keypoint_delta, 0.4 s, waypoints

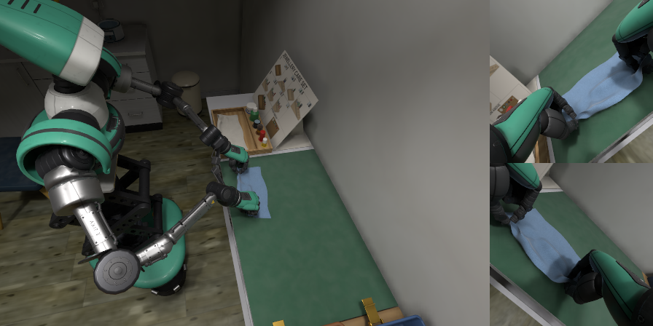R 46 849 494, 1 100 0, 93 -1 36, 0, tips 15 38 123, 17 53 123, 7 44 72, -10 40 64, -21 39 58. L 16 837 666, 2 100 -1, -100 2 -7, 0, tips 15 -39 123, 17 -53 124, 6 -45 62, -10 -43 56, -22 -42 51. Base. Camera 863, 4 76 65, 100 -5 0

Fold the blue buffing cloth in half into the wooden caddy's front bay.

R506501503498500501498500500t500502500i500498500m500500495r500500496l501501497 L500501499501500502501500502t501489496i501508497m500500500r500500500l501501501 B500500500
